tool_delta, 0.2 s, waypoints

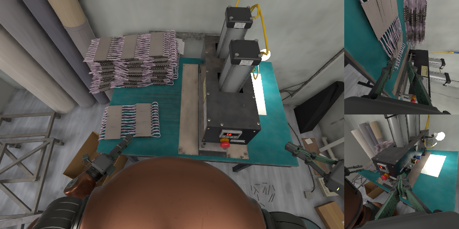R 424 583 167, -53 46 72, 80 0 59, 0. L -209 757 251, 51 29 81, 34 -93 12, 38. Camera 1637, 0 89 46, 100 0 0

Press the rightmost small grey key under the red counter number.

R496458541502504500501 L530525472507488524505
